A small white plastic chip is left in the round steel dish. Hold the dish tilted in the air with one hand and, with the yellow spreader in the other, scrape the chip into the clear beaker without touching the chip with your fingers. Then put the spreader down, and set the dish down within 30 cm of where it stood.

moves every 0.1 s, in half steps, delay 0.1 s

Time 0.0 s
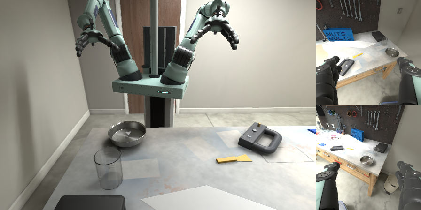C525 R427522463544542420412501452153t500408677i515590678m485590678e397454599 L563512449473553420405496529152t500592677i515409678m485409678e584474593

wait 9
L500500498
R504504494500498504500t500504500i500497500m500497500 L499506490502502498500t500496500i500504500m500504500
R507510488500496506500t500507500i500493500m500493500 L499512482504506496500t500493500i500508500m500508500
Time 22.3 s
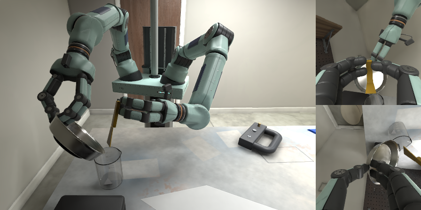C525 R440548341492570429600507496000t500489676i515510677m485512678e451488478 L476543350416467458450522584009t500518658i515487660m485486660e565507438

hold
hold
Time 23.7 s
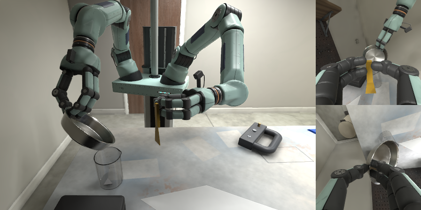C525 R445548351495581441597490478000t500489676i515510678m485511678e454484481 L505548354410506457459516590009t500518658i515487660m485486660e573485452

R514498535513518483500 L552516505516502465500
R514498535513518483500 L548516504514504465500
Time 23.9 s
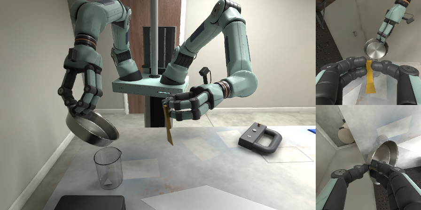C525 R446548355496584446595486472000t500489676i515510678m485511678e454483482 L511551355411520459461516591009t500518658i515487660m485486660e572482455

R514498535513516481500 L548518504514504465500
R514500535511516481500 L546516504514502465500
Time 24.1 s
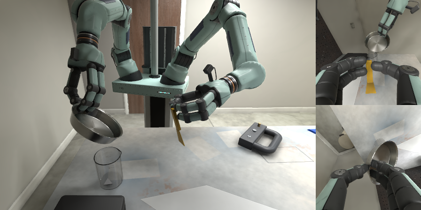C525 R448549359498587450592482465000t500489676i515510678m485511678e454482483 L516553355414533462465516592009t500518658i515487660m485486660e571479456

R514502537511518481500 L542518504514502463500
R516502539509518482500e511482513 L542520504514502463500
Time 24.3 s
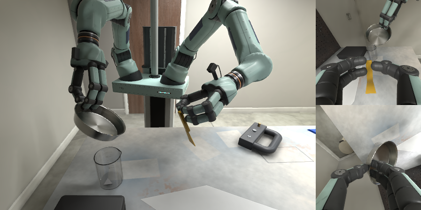C525 R450549364501589455587477456000t500489676i515510678m485511678e455480484 L522556356420549465468515594009t500518658i515487660m485486660e569477457

R516504541509518482500e511478517 L542522502514502465500
R514508543507518480500 L540524502514502465500
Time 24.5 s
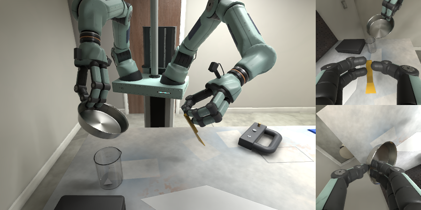C525 R452550368504591458582473450000t500489676i515511678m485511678e456478486 L527559356427560468471514595009t500518658i515487660m485486660e566476457

R514512543505520480500 L538526502514502465500
R514516545505520482500 L536528502514502463500
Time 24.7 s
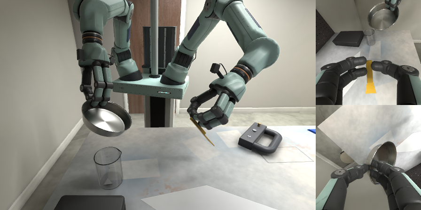C525 R453551372507591459578469445000t500489676i515511678m485511678e456475489 L531561356433568471472513595009t500518658i515487660m485486660e563476456

R518516547503520482500 L536532502514502463500
R518520547501520482500 L536536502514502465500
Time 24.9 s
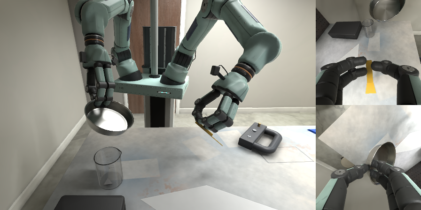C525 R455553377510591460571466439000t500489676i515511678m485511678e457471492 L535564357442578476475511596009t500518658i515487660m485486660e559477454

R516522549499520482500 L534538502514502465500
R516526549497522482500 L534540500512502463500
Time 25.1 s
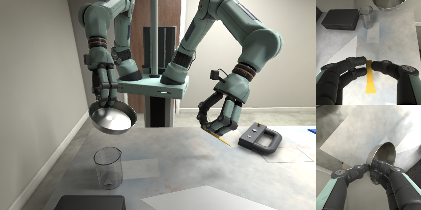C525 R457556382512591460564462433000t500489676i515511678m485511678e457468496 L539569357452586480477509597009t500518658i515487660m485486660e555479452

R519528551495522482500 L532542498512502463500
R519532553493522484500e510472538 L532544500514502465500
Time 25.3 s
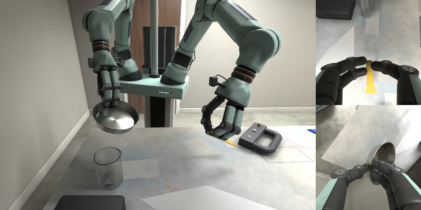C525 R459559387515589458556457429000t500489676i515511679m485511678e458464500 L543573357464592485479508597009t500518658i515487660m485486660e551481449

R517534551493522484500e508474536 L530548500514502465500
R519536551493522484500t500522490i500477488m500470481e494474532 L530550498514502465500
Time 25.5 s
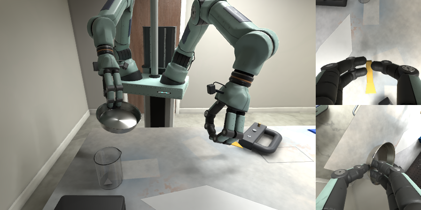C525 R461563392516587454547453426000t500489676i515511679m485511678e459462504 L547578357476596490480505598009t500518658i515487660m485486660e546485446

R518536549491522484500e479474527 L528548499512502465500
R519544551491520486500e467478518 L522552501511502471500
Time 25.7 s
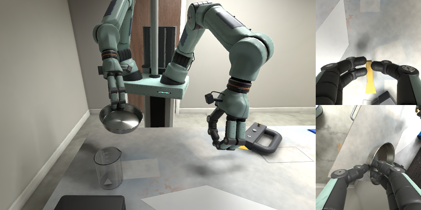C525 R463568398517585450536447423000t500489676i515511679m485511677e457459507 L551585357491600496482502598009t500518658i515487660m485486660e542490443

R516550547493518486500e446484505 L516554501507502480500
R510554534496514490500e431496485 L510548501503500488500t500483489m500514492
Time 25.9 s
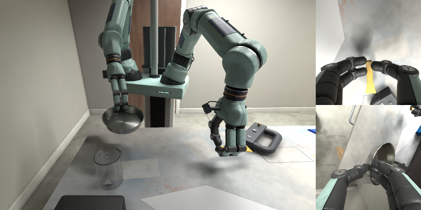C525 R465574404518583447528444422000t500489676i515511679m485510677e453458507 L553591357499600500483500598009t500518658i515487660m485486660e539494441

R503550518e424508470 L502538500502500494500
R502540508498502498500e432514467 L498530500
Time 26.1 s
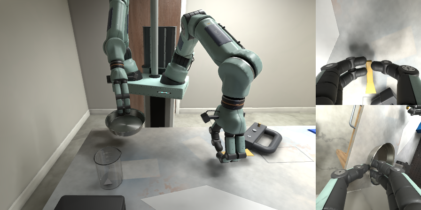C525 R466579405517582446525443422000t500489676i515511679m485510677e446458504 L554594357501600500482500598009t500518658i515487660m485486660e538497440

R502524502e445514475 L500528500500500498500
R500510500e465508486 L500516500
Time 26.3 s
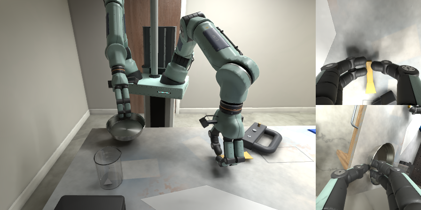C525 R466583406517582445524443422000t500489676i515511679m485510677e441460501 L554597357501600501483500598009t500518658i515487660m485486660e537498439

Rt500522489i500476487m500471482e480502495 L500504502
hold
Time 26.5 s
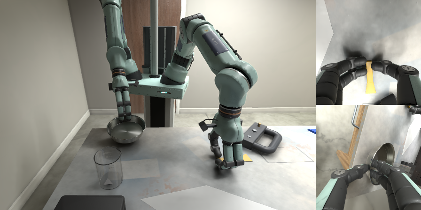C525 R466585406517582446524443422000t500489676i515511679m485510677e439460501 L554599357502600500482500598009t500518658i515487660m485486660e537498439

hold
hold
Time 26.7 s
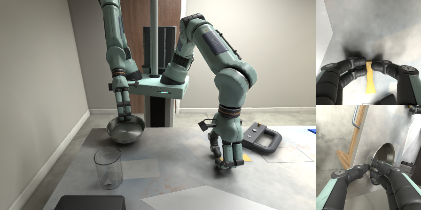C525 R466584406517582446524443422000t500489676i515511679m485510677e439460501 L554599357502600500482500598009t500518658i515487660m485486660e537498439

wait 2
R502490496
R502488494
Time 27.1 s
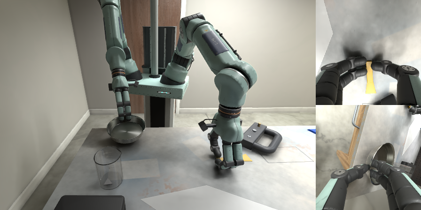C525 R466584406517582446524443422000t500489676i515511679m485510677e439460501 L554599357502600500483500598009t500518658i515487660m485486660e537498439

R502488494498500500500
Re504498504
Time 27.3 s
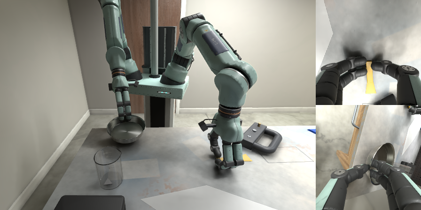C525 R466584406518582445524443422000t500489676i515511679m485510677e440460501 L554599357502600500483500598009t500518658i515487660m485486660e537498439

R500490496e500498502
Re494498500
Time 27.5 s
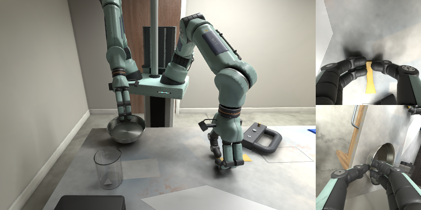C525 R466584406517582445524443422000t500489676i515511679m485510677e441460501 L554599357502600500483500598009t500518658i515487660m485486660e537498439

hold
hold
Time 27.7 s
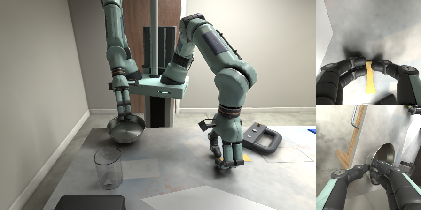C525 R466584406517582445524443422000t500489676i515511679m485510677e442460501 L554599357502600500483500598009t500518658i515487660m485486660e537498439

R500502498 Lt500486491i500511493m500511493
R500506498 Lt500495497i500504498m500505498
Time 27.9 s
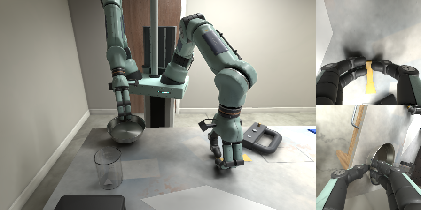C525 R466584406517582445524443422000t500489676i515511679m485510677e440460500 L554599357502600500483500598009t500518658i515487660m485486660e537498439

R498508498i500475486m500472483 Lt500501500i500499500m500499500
R500506498
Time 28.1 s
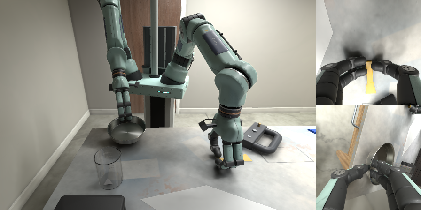C525 R466586405517582446524443422000t500489676i515511679m485510677e434462498 L554599357502600500483500598009t500518658i515487660m485486660e537498439

R500508500 Lt500501500
R502510500 Lt500502500i500497500m500497500
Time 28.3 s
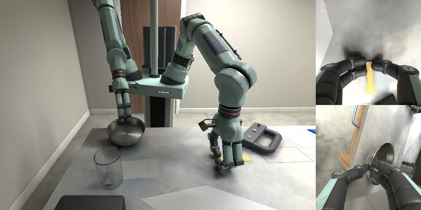C525 R466587405517582445524443422000t500489676i515511679m485510677e430463497 L554599357502600500483500598010t500518658i515486660m485486660e537498439

R500510498 Lt500505500i500494500m500494500
R500510498 Lt500507500i500491500m500491500
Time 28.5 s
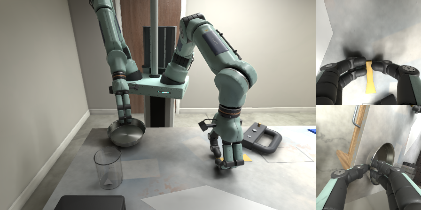C525 R466589406517582445524443422000t500489676i515511679m485510677e428465495 L554599357502600500483500598012t500520658i515485660m485484660e537498439

R500510500 Li500492500m500492500
R500508500 Lm500495500
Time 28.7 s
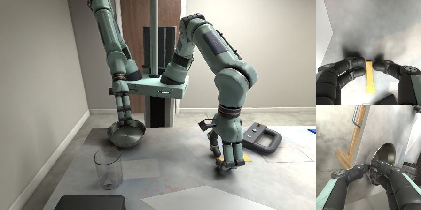C525 R466590405517582445524443422000t500489676i515511678m485510677e426466494 L554599357502600500483500598022t500524658i515479660m485479660e537498439

R500504500
hold
